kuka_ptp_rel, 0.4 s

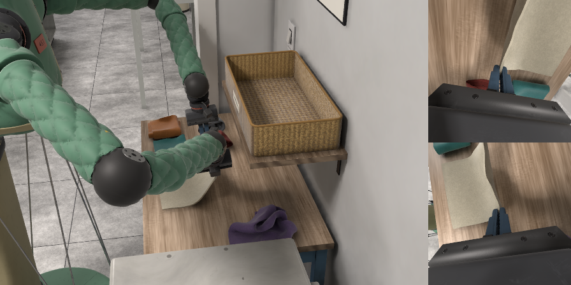R joints 69 54 -102 114 80 -37 -36, 639 -144 902, 8 55 -83, 99 1 10, 3. L joints 78 39 -111 114 62 -62 -6, 637 84 893, 10 -10 -99, -99 -1 -10, 4. Torso joints 856. Base. Camera 495 -1550 1871, 9 85 -52, 99 -12 -3

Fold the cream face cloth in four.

R: PTP_REL {A1 -0.14, A2 0.36, A3 -0.20, A4 1.35, A5 -2.93, A6 -0.36, A7 2.45}
R: GRIP(0.0)
L: PTP_REL {A1 -0.30, A2 0.43, A3 -0.14, A4 1.20, A5 -1.41, A6 -0.25, A7 1.15}
L: GRIP(6.5)
